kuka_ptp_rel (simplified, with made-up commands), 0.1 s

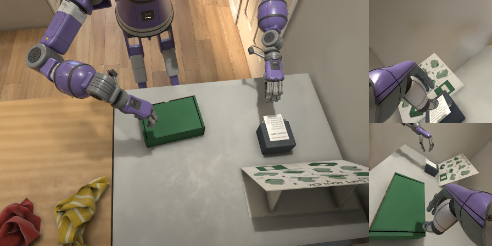R joints 85 46 -57 102 83 -68 -18, 511 -106 177, 0 0 -100, 41 91 0, 25, tips 15 27 125, 21 67 125, 4 67 126, -13 67 121. L joints 11 81 -8 106 128 2 -56, 534 375 166, 58 -14 -80, -76 26 -60, 26, tips 15 -26 124, 21 -67 125, 4 -68 125, -12 -68 122. Torso joints 446. Base. Camera 991 -73 1030, -44 11 -89, 25 97 -1

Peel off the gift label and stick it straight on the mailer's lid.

R: PTP_REL {A1 0.02, A2 0.01, A3 0.01, A4 0.07, A5 -0.03, A6 -0.02, A7 0.06}
R: GRIP(25.3)
L: PTP_REL {A1 -3.54, A2 -2.69, A3 4.35, A4 -0.06, A5 2.33, A6 1.48, A7 -2.92}
L: GRIP(26.3)
